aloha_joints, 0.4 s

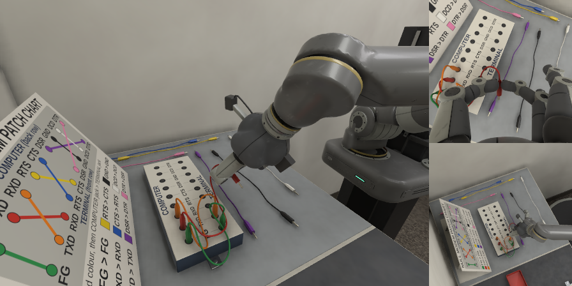R joints -79 60 -91 95 9 81 119, 611 107 933, 22 -52 -83, -88 -47 5, 3, tips 0 -15 158, 30 95 176, 0 11 160, -30 95 176. Torso joints 571. Base. Camera 766 480 1213, -26 -85 -46, -96 29 1
[-1.385, 1.047, -1.592, 1.652, 0.150, 1.409, 2.073, 0.02, 0.000, -0.015, 0.158, 0.030, 0.095, 0.176, 0.000, 0.011, 0.160, -0.030, 0.095, 0.176, 0.571, 0.000, 0.000, 0.000]

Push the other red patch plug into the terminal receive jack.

[-1.409, 1.377, -1.661, 1.593, 0.131, 1.266, 2.302, 0.00, 0.000, -0.010, 0.154, 0.030, 0.096, 0.176, 0.000, 0.002, 0.155, -0.030, 0.095, 0.176, 0.571, 0.000, 0.000, 0.000]
